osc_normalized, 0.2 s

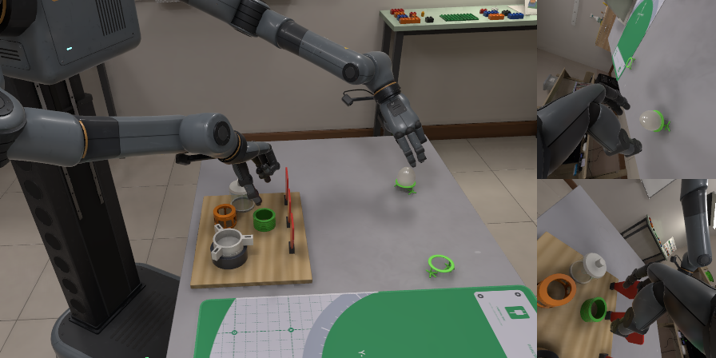R 481 39 863, 36 10 -93, -12 99 6, 43, tips 17 6 124, 27 87 125, 6 44 75, -13 40 67. L 725 330 853, 37 23 -90, -59 81 -3, 62, tips 17 -8 124, 27 -86 125, 6 -86 125, -13 -40 67. Camera 888 -680 1426, -40 73 -55, 89 46 -4

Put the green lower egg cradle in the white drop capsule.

[0.016, 0.046, -0.038, 0.000, -0.004, 0.008, 0.11, 0.000, 0.000, 0.000, 0.000, 0.000, 0.000, 0.000, 0.000, 0.000, 0.000, 0.000, 0.000, 0.000, 0.000, 0.000, 0.000, 0.000, 0.000, -0.29, 0.000, 0.000, 0.000, 0.000, 0.000, 0.000, 0.000, 0.000, 0.000, 0.000, 0.000, 0.000]
